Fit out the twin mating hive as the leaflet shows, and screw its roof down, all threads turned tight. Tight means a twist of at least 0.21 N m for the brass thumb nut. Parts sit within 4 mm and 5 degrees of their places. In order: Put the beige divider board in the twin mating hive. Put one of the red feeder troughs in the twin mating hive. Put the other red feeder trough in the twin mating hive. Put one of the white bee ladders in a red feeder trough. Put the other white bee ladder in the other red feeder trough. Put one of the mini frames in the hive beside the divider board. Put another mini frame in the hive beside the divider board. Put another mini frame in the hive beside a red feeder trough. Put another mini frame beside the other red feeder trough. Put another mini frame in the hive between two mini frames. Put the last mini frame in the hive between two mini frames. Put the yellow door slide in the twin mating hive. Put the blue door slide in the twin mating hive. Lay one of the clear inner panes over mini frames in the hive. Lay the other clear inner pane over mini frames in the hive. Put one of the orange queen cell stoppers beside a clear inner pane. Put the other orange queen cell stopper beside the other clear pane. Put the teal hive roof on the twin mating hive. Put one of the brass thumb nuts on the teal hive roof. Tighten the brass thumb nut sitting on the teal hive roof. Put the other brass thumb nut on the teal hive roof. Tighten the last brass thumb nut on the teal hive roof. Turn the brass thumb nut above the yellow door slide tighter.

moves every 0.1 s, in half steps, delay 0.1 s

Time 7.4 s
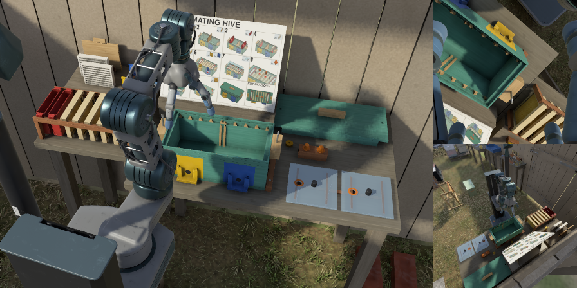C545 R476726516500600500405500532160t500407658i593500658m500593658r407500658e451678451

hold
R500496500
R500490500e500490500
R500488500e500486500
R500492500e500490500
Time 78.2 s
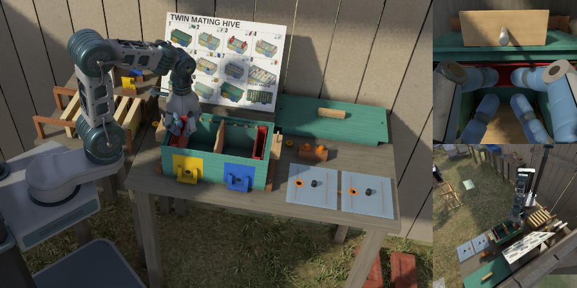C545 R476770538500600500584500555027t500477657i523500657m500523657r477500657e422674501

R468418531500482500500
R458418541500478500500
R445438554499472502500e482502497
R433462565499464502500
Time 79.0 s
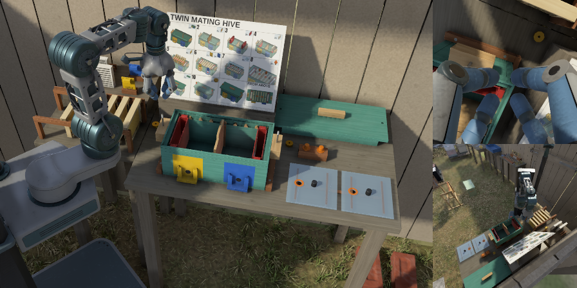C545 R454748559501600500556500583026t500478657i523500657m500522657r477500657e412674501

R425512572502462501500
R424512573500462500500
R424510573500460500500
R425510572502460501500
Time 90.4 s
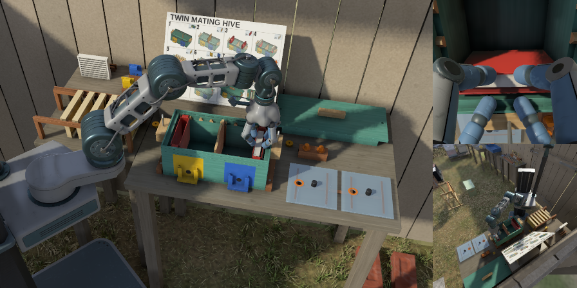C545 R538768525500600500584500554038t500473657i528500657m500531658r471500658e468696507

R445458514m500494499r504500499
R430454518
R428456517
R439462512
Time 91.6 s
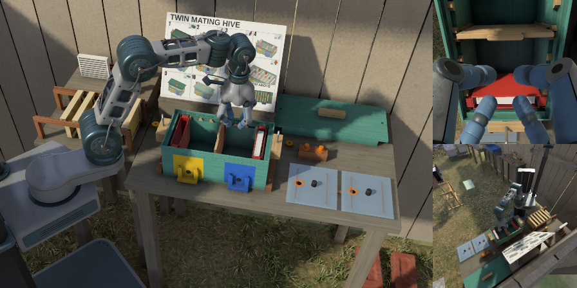C545 R517753531500600500583500556035t500473657i527500657m500527658r473500657e449682509

R415498565500472500500i501500500
R413498565500470500500
R410498568499470502500
R412500567499470502500
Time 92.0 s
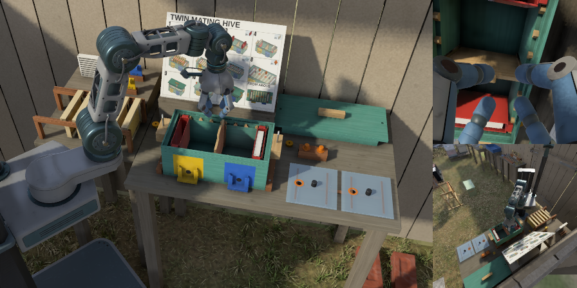C545 R500753544501600500570500571040t500470657i530500658m500530658r470500657e436677512

R412500567499470502500
R412498567502470501500
R412498567502470501500
R414500566500470500500
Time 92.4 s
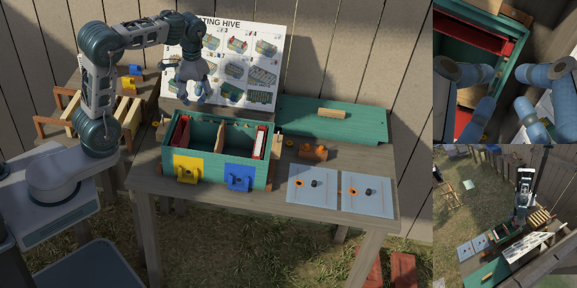C545 R481753559501600500553500585040t500470657i530500658m500530658r470500657e425675515

R413500568499470502500
R412500567500470503500
R413500565502472501500
R413500565500472500500
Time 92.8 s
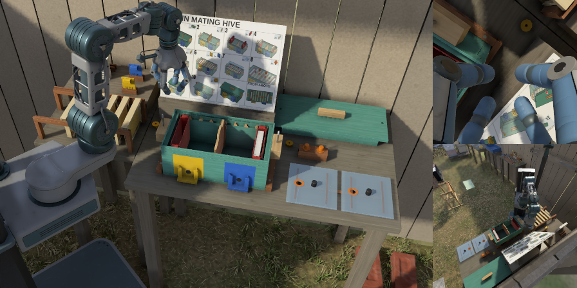C545 R462753573500600500532500595040t500470657i530500658m500530658r470500657e417674518

R413500568500470500500
R413502568502470501500
R412504567502470501500
R412506567500470500500
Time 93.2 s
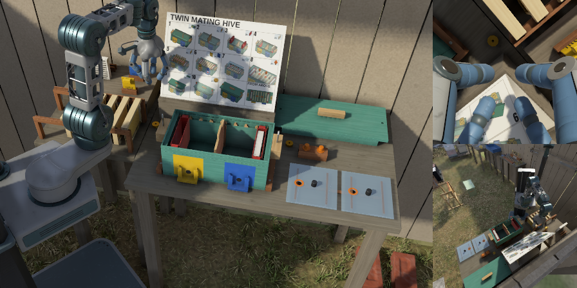C545 R444753588500600500511500599040t500470657i530500658m500530658r470500657e412675524

R413508568499470502500
R414508566502470501500
R414506566502470501500
R412506567500470500500
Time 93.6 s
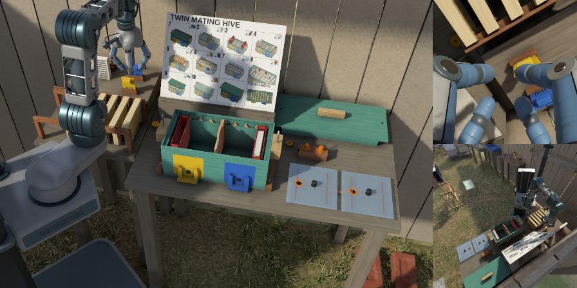C545 R425754602500600500489500599040t500470657i530500658m500530658r470500657e407676534

R412508567500470500500
R413508565502472501500
R413506565502472501500
R414506566502470501500
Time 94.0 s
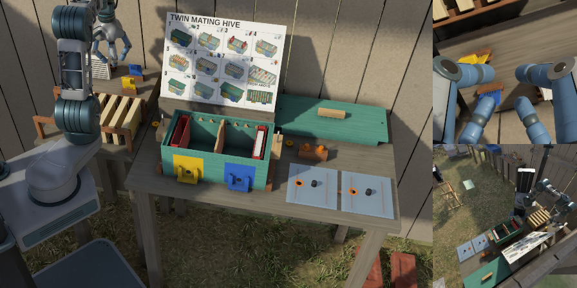C545 R406756617500600499467501595040t500470657i530500658m500530658r470500657e400679546

R415508565502470501500
R427506556502476501500
R442504545503480500500
R469504525
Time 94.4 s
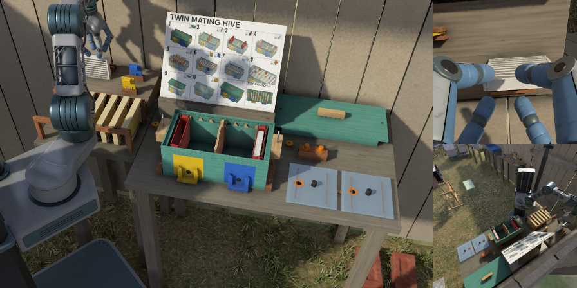C545 R389757630500600499449500586040t500470657i530500658m500530658r470500657e392685559

R490502507500496500500
hold
hold
R500516500
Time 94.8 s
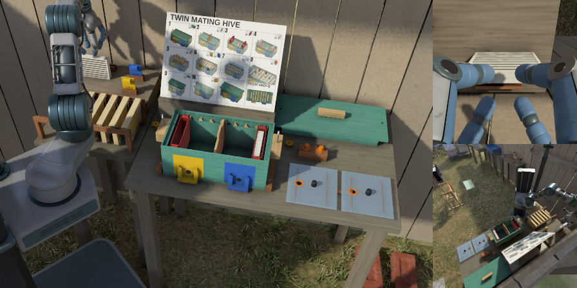C545 R385758634500600499444500583040t500470657i530500658m500530658r470500657e390687562

R503530500
R503534500
R503526500
R501514498
